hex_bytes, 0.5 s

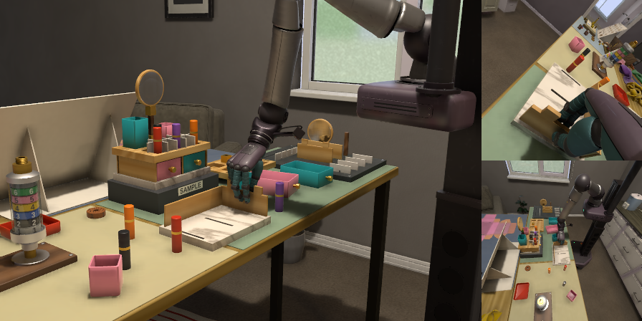R 19 410 1271, -6 100 -4, -60 -7 -79, 4, tips 14 35 125, 23 54 126, 4 54 126, -10 43 56, -22 42 51. Base. Camera 452, 0 24 97, 100 -1 0

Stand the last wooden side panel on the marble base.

77768D3E480D7E698AA9480B75C8038038D280380B8C08008037EF86180A7F084F800800800
